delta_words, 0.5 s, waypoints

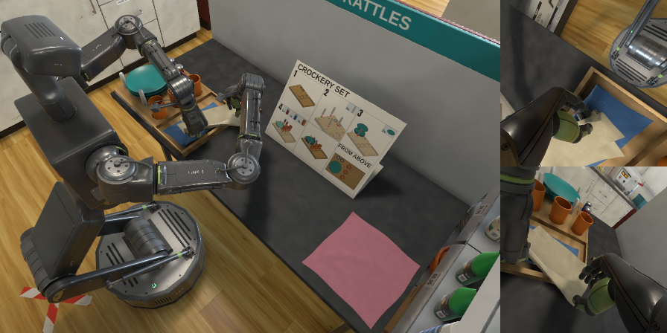R -61 865 861, -1 100 -1, -46 0 89, 32, tips 15 23 124, 21 70 125, 4 70 126, -13 70 122, -27 73 109. L -225 910 811, -17 82 54, -44 -56 70, 11, tips 15 -34 125, 24 -60 126, 7 -60 125, -10 -40 66, -21 -39 59. Base. Camera 1753, 0 82 57, 100 0 0

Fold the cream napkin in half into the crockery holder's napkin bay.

R left 1 away 1 tipaway 0 open 1t500499500i500500500m500499499r500500500l500500500 L left 2 down 7 away 3 tipnear 27 tipright 13 open 1t500500500i500500500m500500500r500500500l501500500 B500500500
